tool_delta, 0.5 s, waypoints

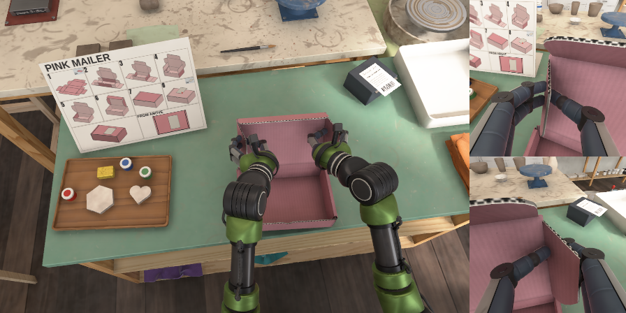R 221 779 450, 10 51 85, 99 -8 -7, 0, tips 0 -4 141, 12 9 145, -12 10 146. L 1 779 422, -31 51 80, 95 8 31, 0, tips 0 5 143, 12 -8 145, -12 -9 145. Base. Camera 1828, -3 90 44, 100 3 0

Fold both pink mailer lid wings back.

R502506504526505497501t500497501i500503500m500503500 L502495504473505503501t500503500i500497500m500497500 B500500500
